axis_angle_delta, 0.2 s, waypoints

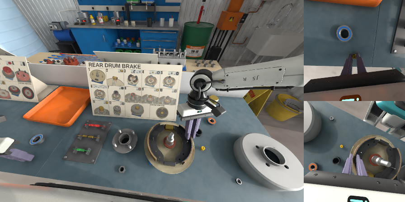R 365 -140 97, -26 -8 -96, -30 95 0, 15. L 211 589 22, 0 0 -100, 18 -98 0, 15. Base. Head 6 47. Camera 150 9 536, 68 7 -73, 11 -99 0

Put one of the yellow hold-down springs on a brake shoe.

right position: 0.0 -0.1 1.7; rotation: 0.03 -0.24 0.97 2.1
left position: 0.4 -0.7 2.2; rotation: 0.00 0.00 -1.00 3.0; gripper: 0.0
base: 0.0 0.0 0.0
